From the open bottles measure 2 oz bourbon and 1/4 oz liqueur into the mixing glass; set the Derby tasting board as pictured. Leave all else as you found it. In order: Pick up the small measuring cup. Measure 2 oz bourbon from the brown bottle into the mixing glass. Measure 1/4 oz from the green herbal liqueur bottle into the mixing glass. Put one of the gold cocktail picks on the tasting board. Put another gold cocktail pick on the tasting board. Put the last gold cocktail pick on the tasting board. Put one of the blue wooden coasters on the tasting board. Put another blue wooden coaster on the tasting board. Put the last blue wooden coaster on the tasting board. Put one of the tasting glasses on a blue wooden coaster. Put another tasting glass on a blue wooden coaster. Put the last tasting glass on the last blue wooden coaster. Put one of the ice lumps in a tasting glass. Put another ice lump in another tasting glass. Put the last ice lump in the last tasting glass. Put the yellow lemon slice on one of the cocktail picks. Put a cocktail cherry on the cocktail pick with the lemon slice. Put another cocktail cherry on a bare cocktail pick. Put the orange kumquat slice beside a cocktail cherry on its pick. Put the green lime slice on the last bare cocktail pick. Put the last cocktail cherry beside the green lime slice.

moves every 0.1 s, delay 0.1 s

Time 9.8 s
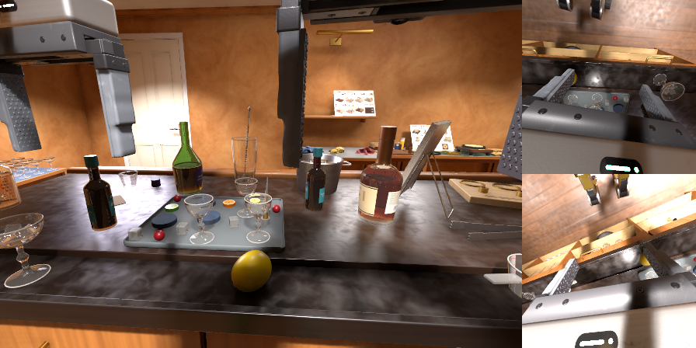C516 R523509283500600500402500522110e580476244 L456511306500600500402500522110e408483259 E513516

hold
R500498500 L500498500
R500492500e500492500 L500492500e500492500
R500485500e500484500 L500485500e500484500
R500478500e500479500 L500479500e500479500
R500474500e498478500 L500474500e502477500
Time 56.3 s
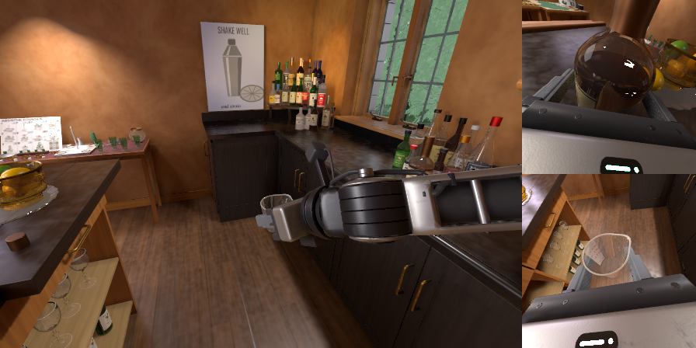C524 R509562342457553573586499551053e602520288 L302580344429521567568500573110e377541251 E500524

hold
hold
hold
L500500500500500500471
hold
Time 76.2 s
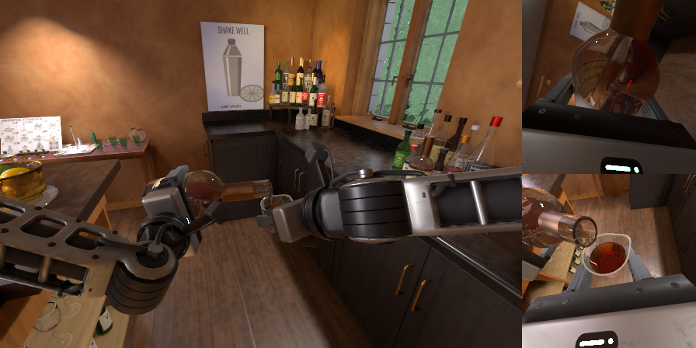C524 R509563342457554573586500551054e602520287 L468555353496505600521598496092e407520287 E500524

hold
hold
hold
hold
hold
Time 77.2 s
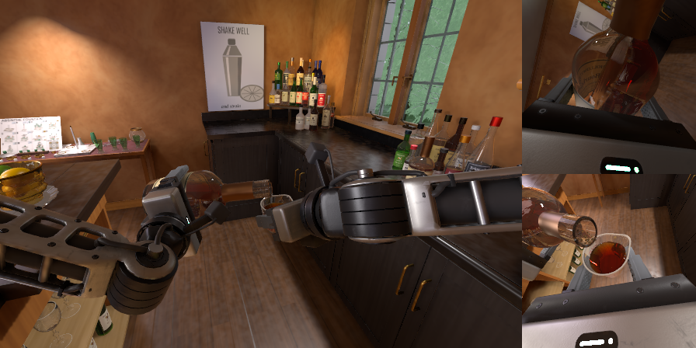C524 R509563342457554573586500551054e602520287 L468555353496505600521598496092e407520287 E500524

L506518499498500486500
L508521498497500482500
L508515498497500482500
L498510497499499483500
L484506497500497484500
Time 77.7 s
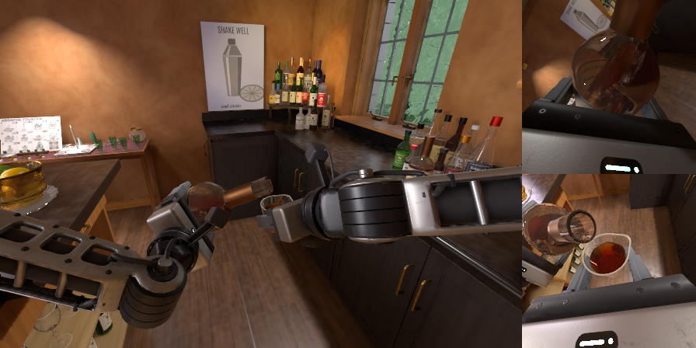C524 R509563342457554573586500551054e602520287 L471564352498510599547588492092e407527290 E500524

L464502497501494487500
L450498498503492490500
L443497498503491491500
L443497498503491491500e468505465
L443497497504491491500e471502464
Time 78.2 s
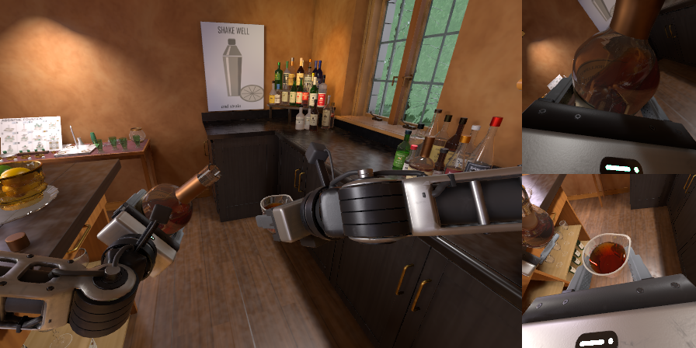C524 R509563342457554573586500551054e602520287 L448566351488508599566575502092e394533279 E500524

L443497497504491491500
L443497497503491491500
L443498497503491491500
L443497497504491491500
L443497497504491491500
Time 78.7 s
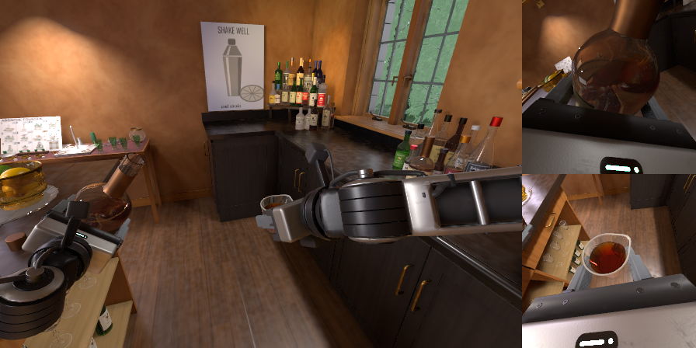C524 R509563342457554573586500551054e602520287 L418566350473505596576562518092e380536258 E500524

L443497497503491491500
L443498497503491491500
L443498497503491491500
L444498497503491492500
L444497496503491491500
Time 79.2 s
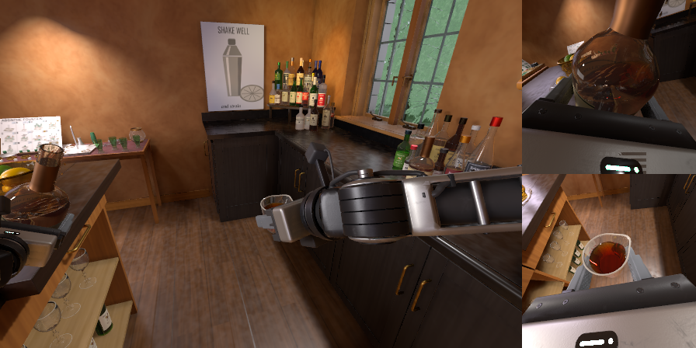C524 R509563342457554573586500551054e602520287 L387566349459506591581547534092e375539241 E500524

L444498496503491491500
L443498496504491491500
L444498497504491491500
L444497497503491491500
L445498496503491491500
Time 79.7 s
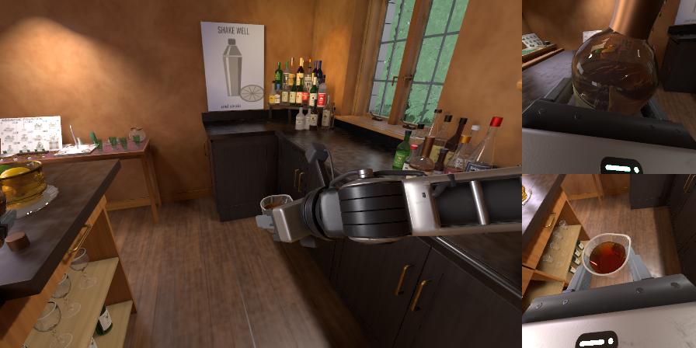C524 R509563342457554573586499551054e602520287 L356566347446509584581530550092e374540233 E500524

L445498496503491491500
L445498497503492491500
L445497497504492491500
L445498496503491491500
Re500500499 L445498496503491491500e502495519
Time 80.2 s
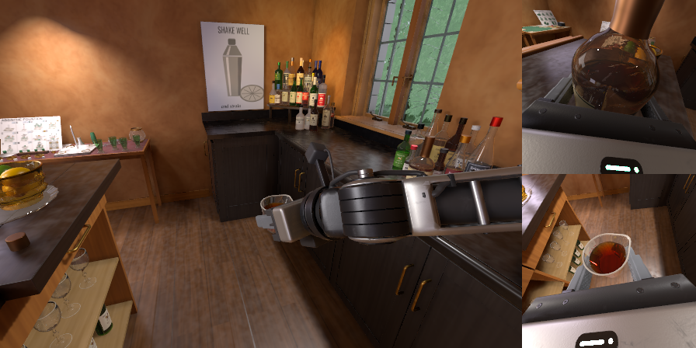C524 R509563342457554573586499551054e602520287 L326566345435515575576513563092e374540235 E500524

L447500497503491492500
L454506498503492493500
L466519498502494494500
L483525499
L496525500
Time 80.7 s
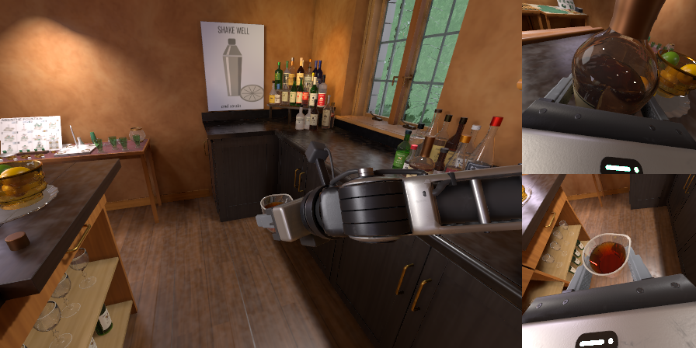C524 R509562342457554573586499551054e602520287 L301572344428521567568500573092e376538247 E500524

L502519500
L502511499
hold
L501499500
hold
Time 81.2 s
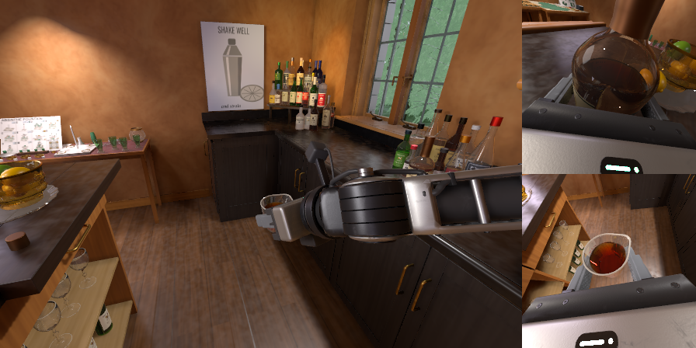C524 R509562342457554573586499551054e602520287 L301580344428521567568500573092e378541251 E500524

hold
hold
R513497502500504500500 L501501501500500500518
R527494504500509500500
R540492505500514500500 L502501501
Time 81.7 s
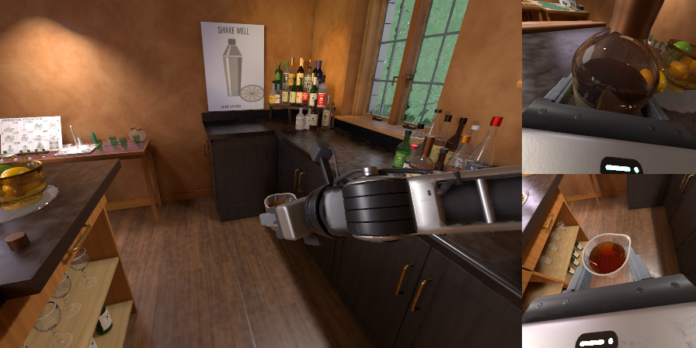C524 R513562343460553575588499547054e603520287 L301580344428521566568500573092e377542252 E500524

R546491506500517500500 L503500500
R550490507500517500500 L511498492
R550489507500517500500 L518495482
R550489505500518500500 L524491476
R550489505500518500500 L526487475
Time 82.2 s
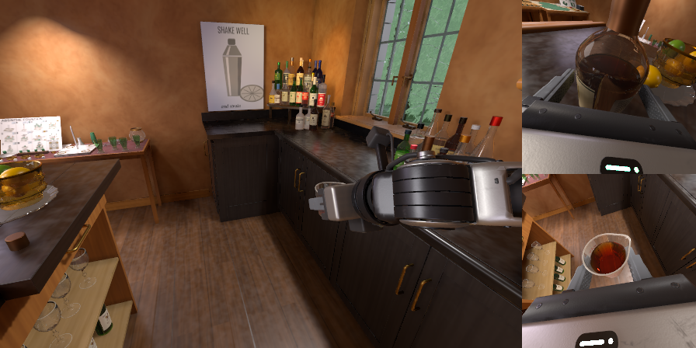C524 R537557346484553583598500519054e613520277 L306578340428521566568500573110e375540245 E500524

R550489506500518500500 L529479474
R550489506500518499500e511497484 L532470474
R550489505500518499500 L537467481500503500500
R550490505500517500500 L542468491500506500500
R549490505500517500500 L547471502500509500500
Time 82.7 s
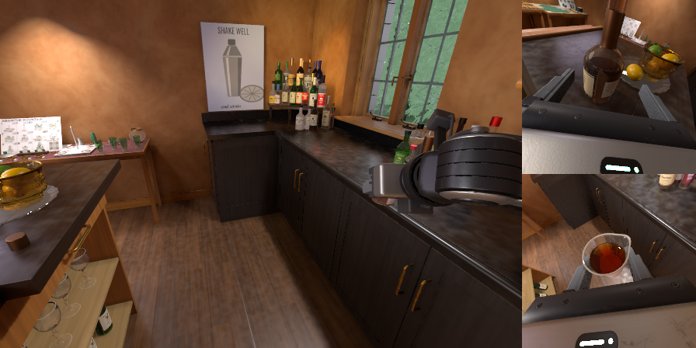C524 R564551349512554584599499486054e620520269 L324565328430521568570500572110e374541222 E500524

R549490505501518500500 L550473508500511500500
R549489505501518500500 L551475511500512500500e501501495
R550489504500517500500 L552476512500512500500e500501498
R549490504500517500500 L552476512500512500500e500501503
R548490503500517499500 L552476512500512500500e499499506
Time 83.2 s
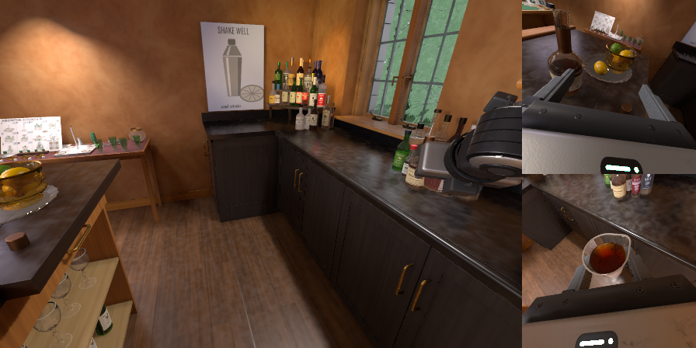C524 R591546352537553576590500456054e624521263 L351551332445521581583500556110e375542216 E500524

R541491503500515499500 L552476512500512500500e499498511
R531493502500512500500 L552476512500511500500
R517496501 L552475511500511500500
L552476511500512500500
L551476511500512500500
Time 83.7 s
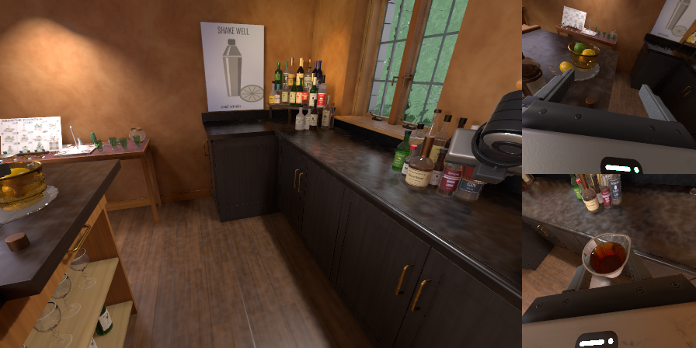C524 R607543353552553567579500439054e625522261 L378538339463521590593500538110e374541222 E500524

L551476511500512500500
R500500500 L552476511500511500500
L552476511500511500500
L552476510500512500500
L552476510500512500500
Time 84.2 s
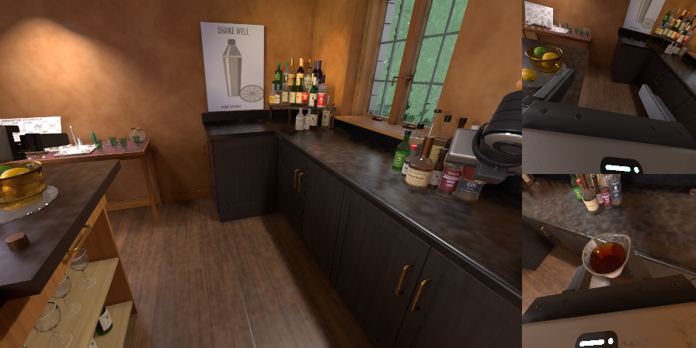C524 R607543353552553567579500439054e625522261 L406525345483521596598500518110e374536235 E500524

L552476510500512500500
L552475510501512500500e511482533
L551476510501511500500e512480531
L550476509500511500500e514479530
L543480508500510500500
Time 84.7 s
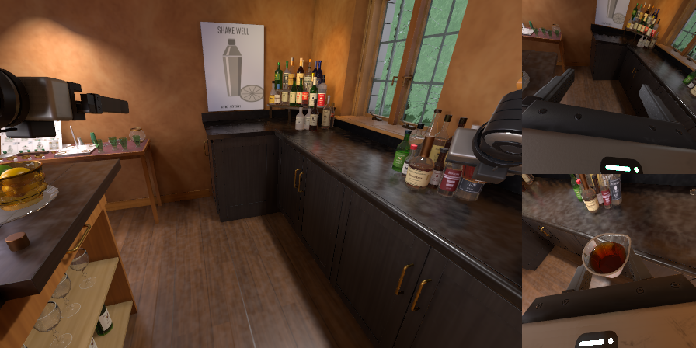C524 R607542353552553567579500439054e625522261 L434512350503521598600500496110e378528252 E500524

L534485506500508500500
L518491503
L506496501
hold
hold
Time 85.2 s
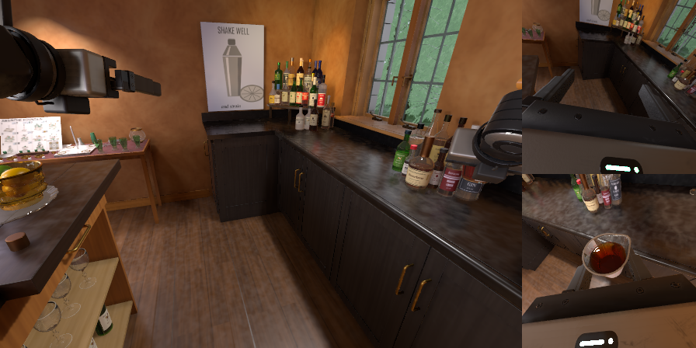C524 R607542353552553567579500439054e625522261 L446507352512521597599500487110e383522261 E500524

hold
hold
L499501500
hold
L499501500
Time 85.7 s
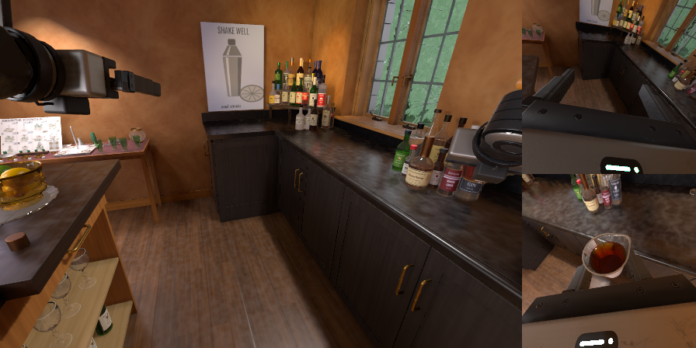C524 R607542353552553567579500439054e625522261 L445507352512521597599500487110e383522261 E500524

hold
hold
hold
B499500501
B496500502
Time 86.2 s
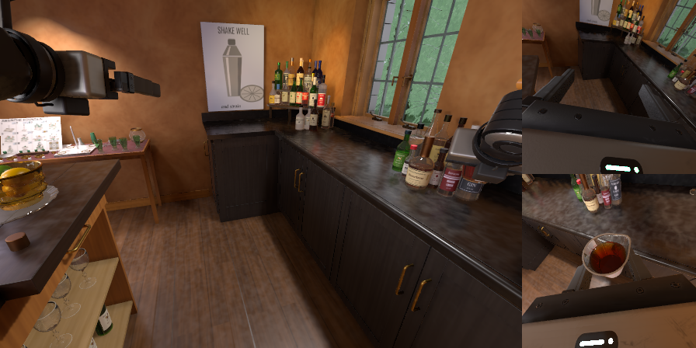C524 R607542353552553567579500439054e625522261 L445507352512521597599500487110e383522261 E500524

B493500503
B489500505
B484500507
B480500509
B477500511
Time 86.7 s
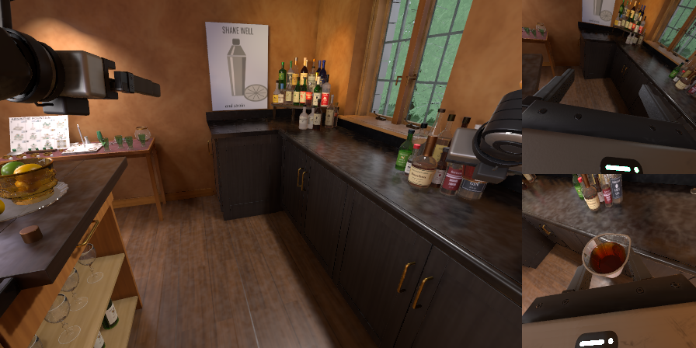C524 R607543353552553567579500439054e625522261 L445507352512521597599500487110e383522262 E500524

B473500513
B469499514
B466499516
B463499518
B459500519
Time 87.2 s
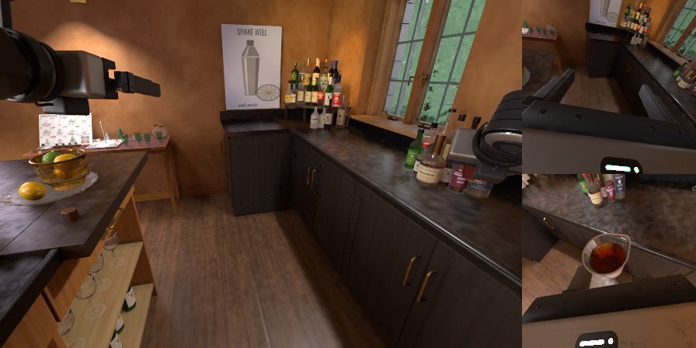C524 R607542353552553567579500439054e625522262 L445507352512521597599500487110e383522264 E500524

B455499521
R499499499 B452499522
B450499524
B447499525
L499500500 B444498527
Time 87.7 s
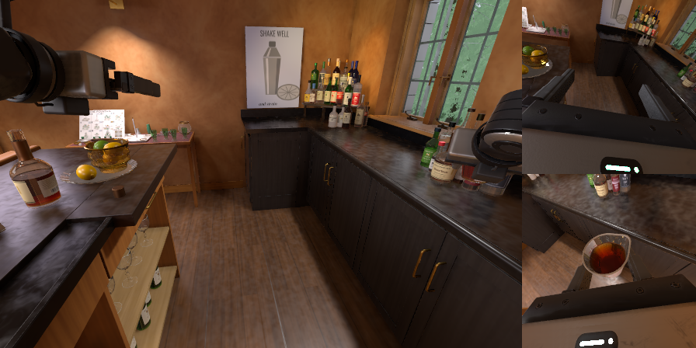C524 R607542353552553567579500439054e625521263 L445507352512521597599500487110e384522265 E500524

B440498528
B438499529
B436499530
B434498531
R500500500 B432498532
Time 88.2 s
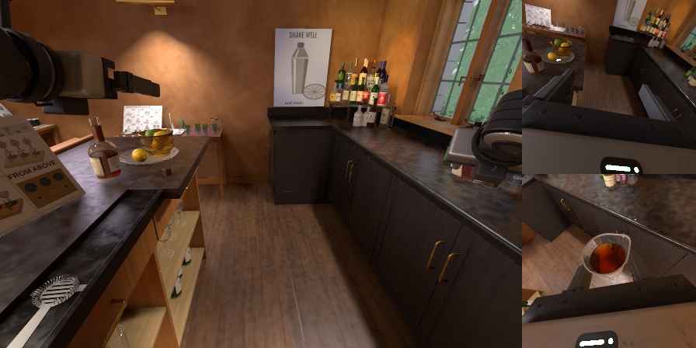C524 R607542353552553567579500439054e625521263 L445507352512521597599500487110e384522266 E500524

B430498533
B429498533
B427497534
B426497535
B424498536
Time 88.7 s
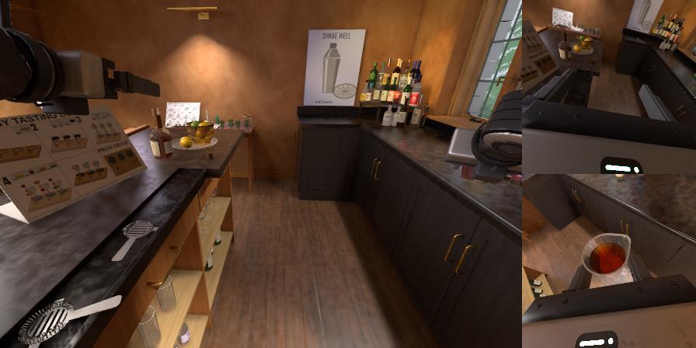C524 R607542353552553567579500439054e625521263 L445507352512521597599500487110e384522266 E500524

B424498536
B423498536
L500500500 B423497536
B422497536
B422497536
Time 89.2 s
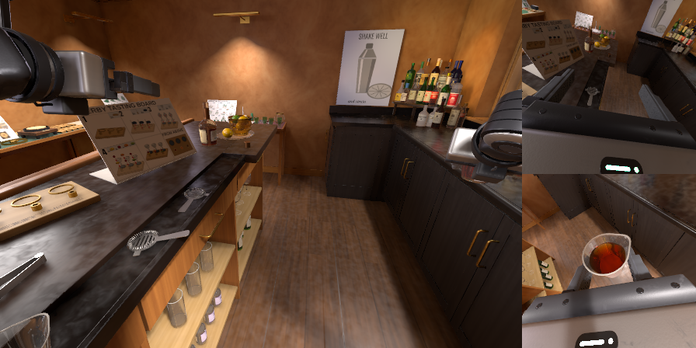C524 R607542353552553567579500439054e625521264 L445507352512521597599500487110e384522267 E500524

B423498537
B423498537
R500500501 B423498536
B424497535
B425497535
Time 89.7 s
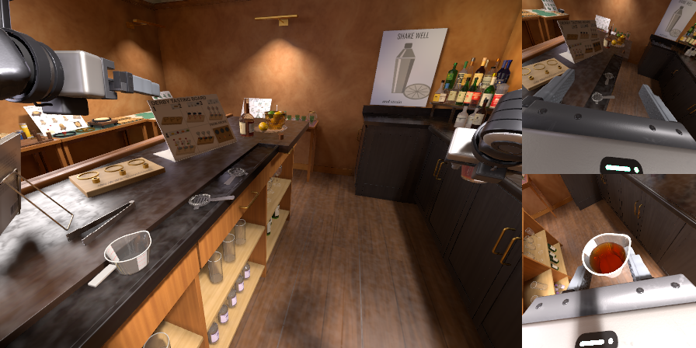C524 R607542353552553567579500439054e625521264 L445507352512521597599500487110e384522267 E500524

B427497535
B428498534
B429498533
B431498532
B433498532
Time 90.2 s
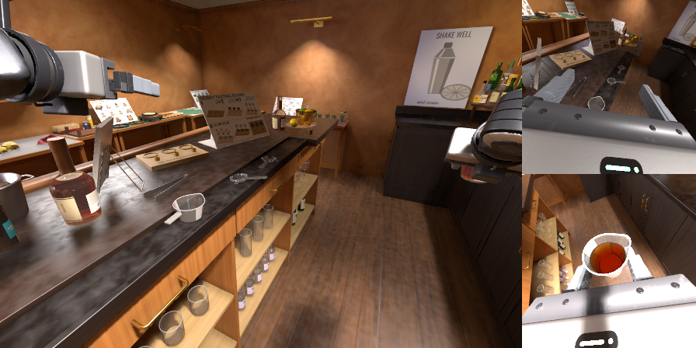C524 R607542353552553567579500439054e625521264 L445507352512521597599500487110e384522266 E500524

B435498531
R500500500 B437499530
B439499528
B442499527
B445498526
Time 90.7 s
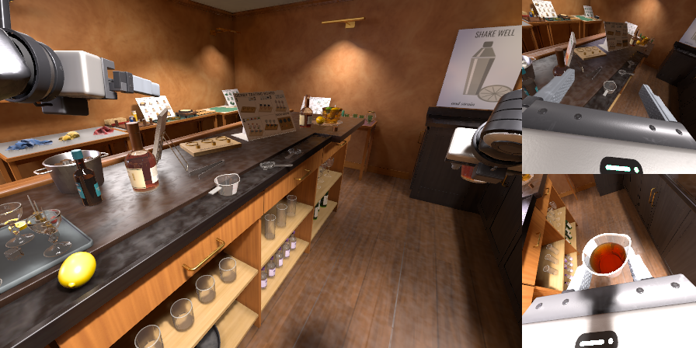C524 R607542353552553567579500439054e625521263 L445507352512521597599500487110e384522265 E500524

B448499525
B451499523
B454499521
B457499520
B460499519
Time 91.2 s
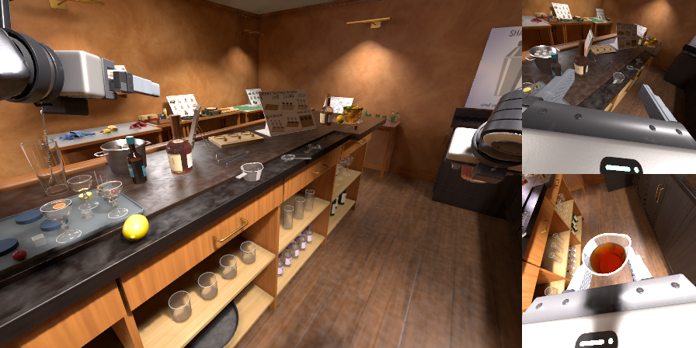C524 R607542353552553567579500439054e625521263 L445507352512521597599500487110e383522264 E500524

R501500500 L501500501 B464500517
B468500515
B471500513
B475499512
B478500510
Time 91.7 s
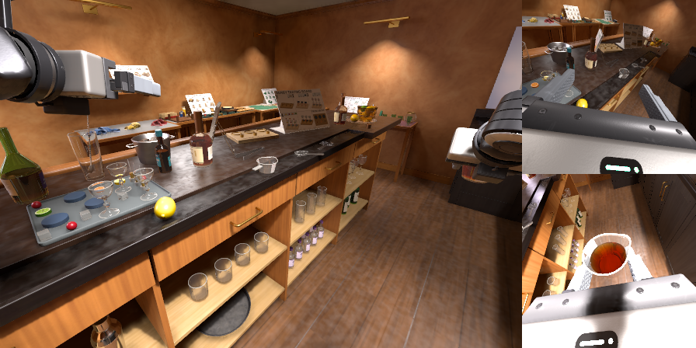C524 R607542353552553567579500439054e625522262 L445507353512521597599500487110e383522263 E500524

B482500508
B486500506
B491500505
B495500503
hold
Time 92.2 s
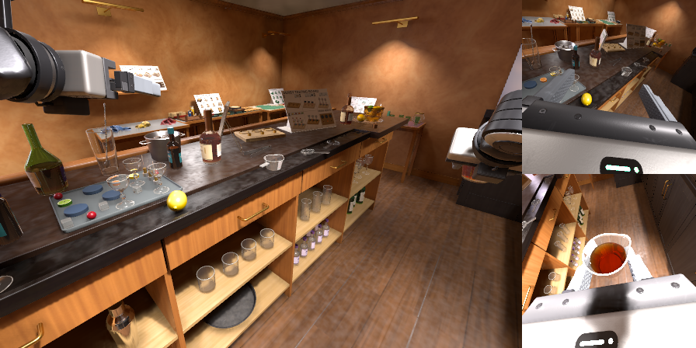C524 R607542353552553567579500439054e625522261 L445507353512521597599500487110e383522262 E500524

hold
hold
B500500502
B503500506
B507500514
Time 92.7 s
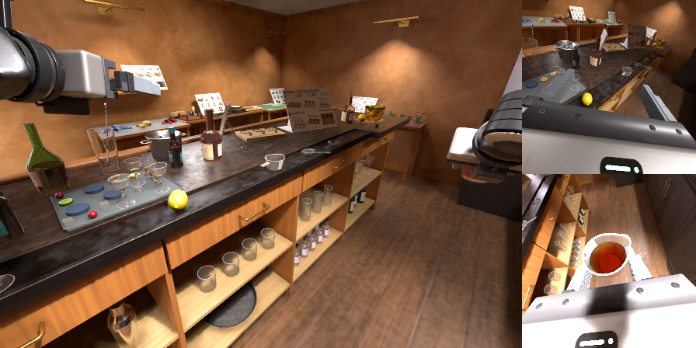C524 R607542353552553567579500439054e625522261 L445507353512521597599500487110e383522261 E500524

B511500522
R499500502 L499501501 B515500530
B518501537
R499500501 B522501544
B525501551
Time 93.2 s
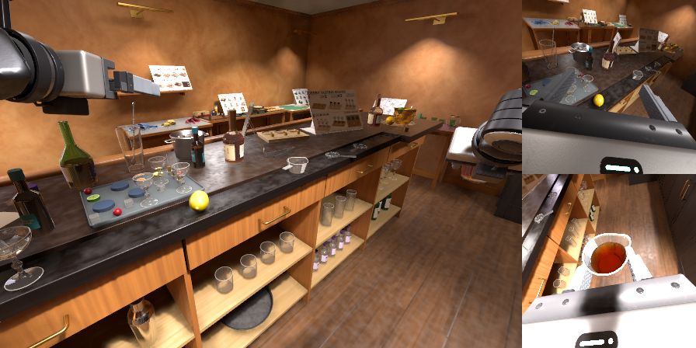C524 R607542353552553567579500439054e625521258 L445507352512521597599500487110e384522262 E500524

R499500501 L499500501 B529501557
L499500500 B531502563
B534502568
B536503573
R499500500 B538503576
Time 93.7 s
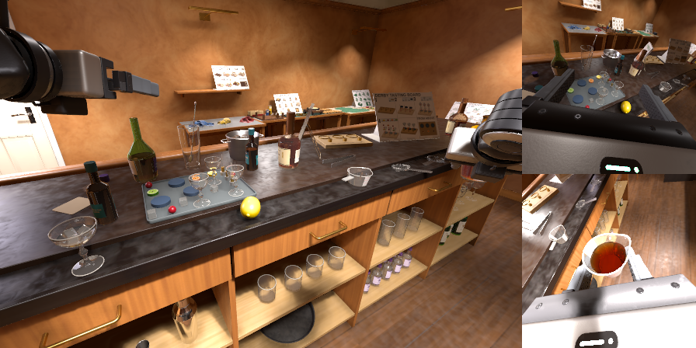C524 R607542353552553567579500439054e625521256 L445507352512521597599500487110e384522262 E500524

B539503579
B540503582
R499499500 L499500500 B542503584
B542503585
B542503585
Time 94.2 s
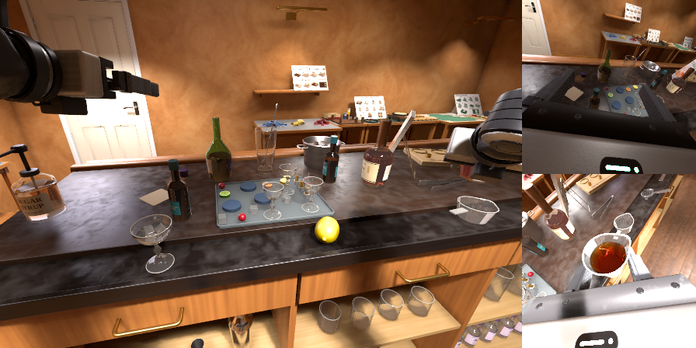C524 R607542353552553567579500439054e625521256 L445507352512521597599500487110e384522262 E500524

B542504584
B541503583
B540503581
B539503579
B538503575
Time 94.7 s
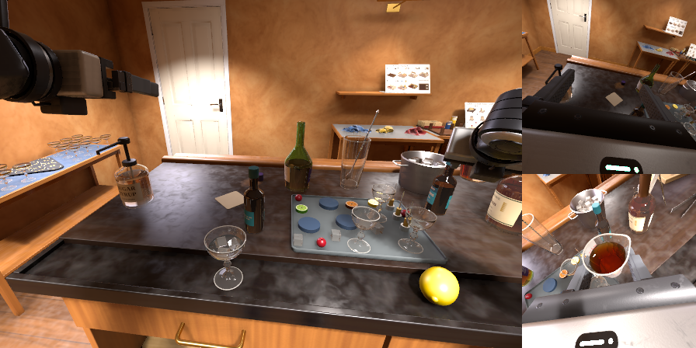C524 R607542353552553567579500439054e625521256 L445507352512521597599500487110e384522262 E500524

B535502571
B532502566
B530502561
R500499498 B527501555
R500500499 B524501548
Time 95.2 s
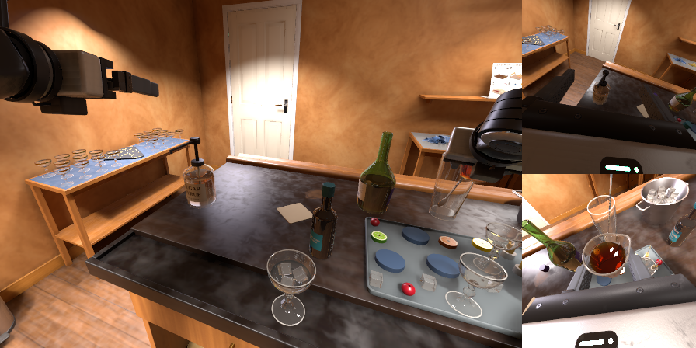C524 R607542353552553567579500439054e625521258 L445507352512521597599500487110e384522262 E500524

L501500500 B521501542
R501499499 B518500535
L501500500 B513500527
R501500499 B509500519
B506500511
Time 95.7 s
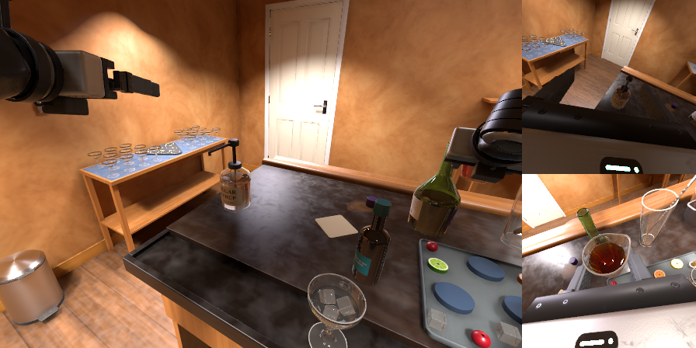C524 R607542353552553567579500439054e625521260 L445507352512521597599500487110e383522261 E500524

R501499498 L500499499
hold
hold
hold
hold
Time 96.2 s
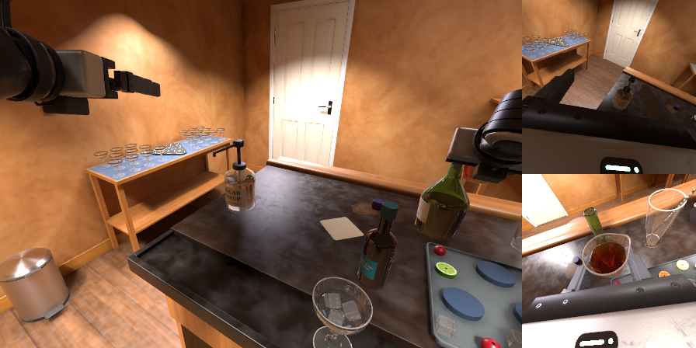C524 R607542353552553567579500439054e625522261 L445507352512521597599500487110e383522261 E500524

hold
hold
hold
R511500503500505500500
R524500506500511500500
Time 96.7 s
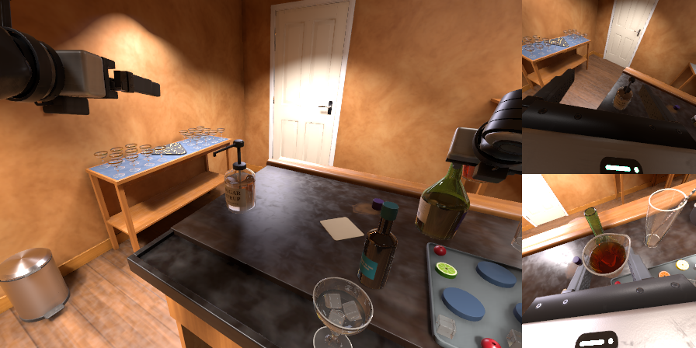C524 R608542353552553567579500439054e625522261 L445507352512521597599500487110e383522261 E500524

R532500508500515500500
R535500509500517500500
R535500508500518500500
R535500508501517499500
R535499508501517499500
